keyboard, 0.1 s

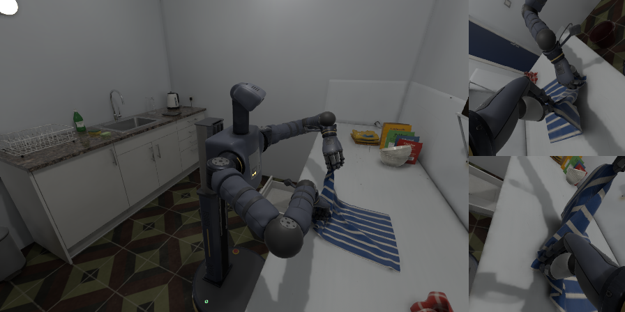R 340 629 741, 2 100 1, 81 -3 58, 3, tips 14 35 125, 21 52 126, 4 54 126, -12 57 122, -28 58 109. L 420 434 828, 28 95 -13, 37 2 93, 0, tips 15 -42 124, 22 -53 126, 3 -46 125, -12 -47 122, -28 -49 109. Base. Camera 1525, -1 41 91, 100 1 0

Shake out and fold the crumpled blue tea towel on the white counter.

R> x3 thumb 0 1 0 middle 0 -2 0 ring 0 -1 0 little 0 -2 0
